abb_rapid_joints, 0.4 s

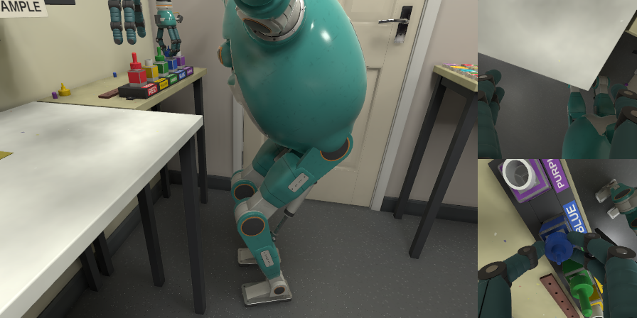R joints 109 111 -72 131 -73 86 87, 368 -348 908, -1 -1 -100, -76 65 0, 24, tips 0 -21 145, 12 19 146, -12 21 146. L joints 140 94 -79 129 -57 98 -22, 357 240 1015, 0 0 -100, 0 -100 0, 126, tips 0 75 145, 12 -74 147, -12 -74 147. Torso joints 366. Base. Camera 210 879 1056, -9 -88 -46, -100 10 1
T_ROB_R: MoveAbsJ [108.5,111.2,-71.9,131.4,-72.7,86.3,87.0], vmax, fine, tool0;
T_ROB_R: g_MoveTo 24.3;
T_ROB_R: Set_thumb [0.0,-21.2,145.2];
T_ROB_R: Set_index [11.5,19.4,146.3];
T_ROB_R: Set_middle [-11.5,20.9,146.0];
T_ROB_L: MoveAbsJ [140.2,94.0,-79.2,129.3,-57.2,97.5,-22.2], vmax, fine, tool0;
T_ROB_L: g_MoveTo 126.1;
T_ROB_L: Set_thumb [0.0,75.1,145.4];
T_ROB_L: Set_index [11.5,-74.1,146.5];
T_ROB_L: Set_middle [-11.5,-74.1,146.5];
Set_torso [365.6];
Set_base [0.0,0.0,0.0];

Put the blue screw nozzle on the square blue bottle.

T_ROB_R: MoveAbsJ [105.2,111.5,-68.8,131.6,-72.5,85.9,139.4], vmax, fine, tool0;
T_ROB_R: g_MoveTo 9.3;
T_ROB_R: Set_thumb [0.0,-7.0,139.9];
T_ROB_R: Set_index [11.5,9.0,143.3];
T_ROB_R: Set_middle [-11.5,10.1,142.8];
T_ROB_L: MoveAbsJ [140.2,93.9,-79.2,129.2,-57.2,97.5,-22.2], vmax, fine, tool0;
Set_base [0.1,0.1,0.0];
